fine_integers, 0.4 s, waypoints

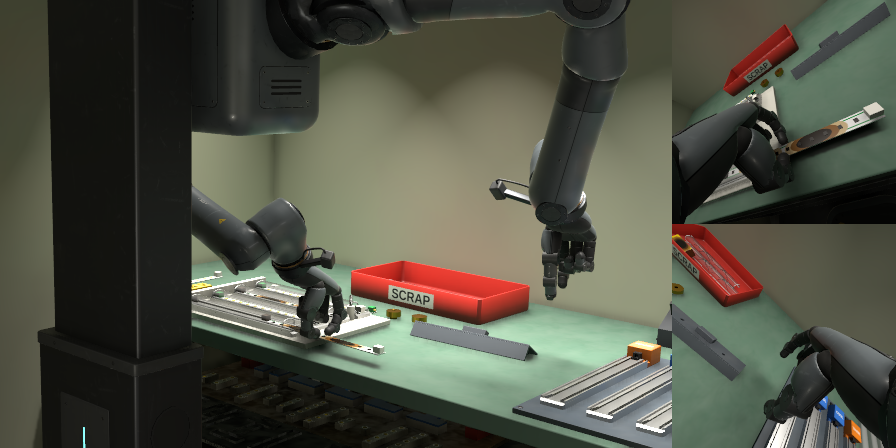R 482 -322 992, -1 0 -100, 99 16 -1, 46, tips 17 4 122, 27 89 124, 6 44 74, -13 40 67. L 292 6 880, -2 -1 -100, -98 -18 2, 3, tips 17 -33 107, 25 -61 109, 6 -44 65, -13 -41 58. Base. Camera -890 -1035 1331, 75 64 -16, 65 -76 2
48245,-32232,99200,-20281,-23917,64,4608,1702,366,12226,2744,8893,12365,560,4356,7444,-1308,3993,6659,29155,570,88014,24007,-19923,-123,320,1720,-3262,10744,2522,-6096,10905,560,-4367,6519,-1338,-4128,5815,0,0,0

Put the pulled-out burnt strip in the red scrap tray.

48223,-32238,99210,-20282,-23918,61,4578,1709,337,12225,2795,8803,12340,560,4338,7378,-1324,4006,6642,29083,-8549,88477,24006,-19914,-116,0,1825,-3559,10617,2529,-5684,10724,560,-4369,6508,-1325,-4131,5805,2,0,-5
